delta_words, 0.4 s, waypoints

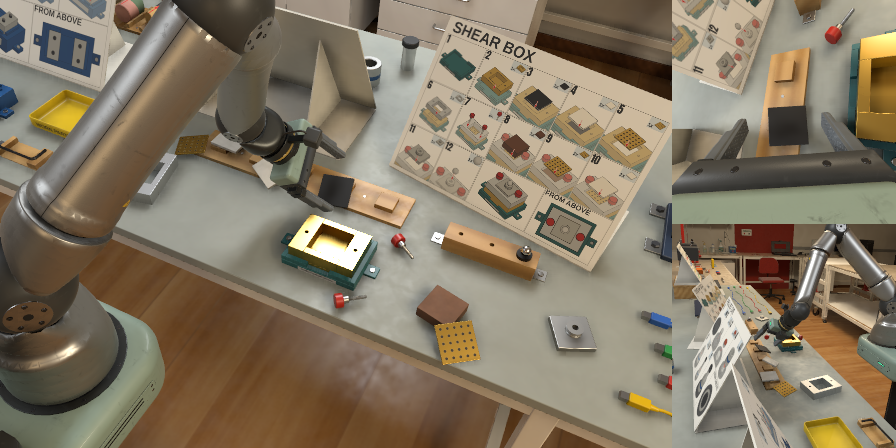R 26 745 815, 66 73 19, -19 41 -89, 96. Base. Camera 802, 3 73 69, 100 -5 0

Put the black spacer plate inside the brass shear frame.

R right 3 down 7 away 3 tipnear 1 cw 2 tipright 2 close 17
